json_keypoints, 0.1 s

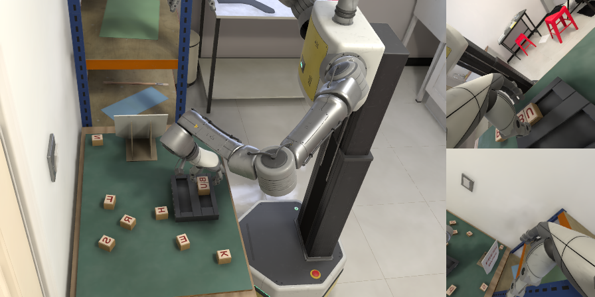R 537 3 567, 0 0 -100, 100 0 0, 104, tips 9 -10 133, 25 112 135, 7 113 135, -11 113 131. L 484 259 82, 2 -21 -98, 100 5 1, 50, tips 13 -17 134, 26 -84 136, 7 -83 135, -11 -45 65. Base. Camera 665 1361 1223, -15 -73 -66, -99 11 10
{"right": {"points": [537.0, 3.3, 686.9, 474.7, 3.0, 567.1, 598.4, 3.1, 566.7], "thumb": [8.8, -9.9, 133.1], "index": [24.9, 112.2, 134.9], "middle": [6.5, 112.7, 135.3], "ring": [-11.4, 113.1, 131.3]}, "left": {"points": [481.0, 283.6, 199.8, 518.6, 260.7, 82.8, 448.5, 256.9, 82.0], "thumb": [13.1, -17.1, 134.0], "index": [25.8, -83.6, 135.7], "middle": [7.0, -83.4, 135.5], "ring": [-10.7, -44.9, 65.2]}, "base": [0.0, 0.0, 0.000]}

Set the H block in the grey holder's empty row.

{"right": {"points": [536.9, 3.0, 686.9, 474.7, 2.7, 567.1, 598.4, 2.8, 566.7]}, "left": {"points": [464.9, 276.0, 255.9, 500.7, 259.1, 137.4, 431.4, 255.3, 137.3], "thumb": [13.4, -18.1, 134.0], "index": [25.8, -84.3, 135.7], "middle": [6.9, -83.1, 135.4], "ring": [-10.7, -43.7, 70.3]}}
